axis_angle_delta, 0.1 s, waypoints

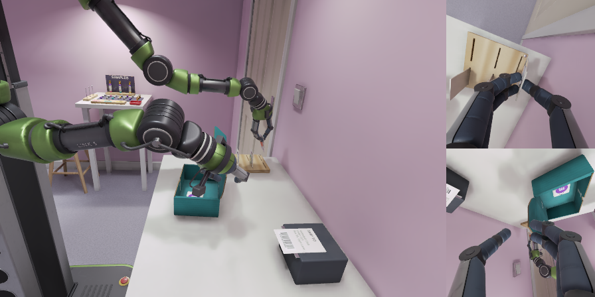R 542 -181 1009, 37 61 -70, -86 52 0, 32, tips 0 -25 146, 12 24 147, -12 24 147. L 757 288 942, 13 3 -99, 95 28 13, 0, tips 0 9 144, 12 -7 146, -12 -9 146. Base. Camera 455 -700 1304, 12 91 -39, 99 -10 7

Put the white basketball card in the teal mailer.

right position: -0.1 -0.1 0.0; rotation: 0.15 0.54 -0.83 0.8; gripper: 3.2; thumb: 0.0 0.1 0.0; index: 0.0 0.0 0.0; middle: 0.0 0.1 0.0
left position: -2.1 -0.8 4.0; rotation: 0.09 -0.23 0.97 6.6; thumb: 0.0 -0.7 -0.3; index: 0.0 0.6 -0.3; middle: 0.0 0.4 -0.2
base: 0.0 0.0 0.0
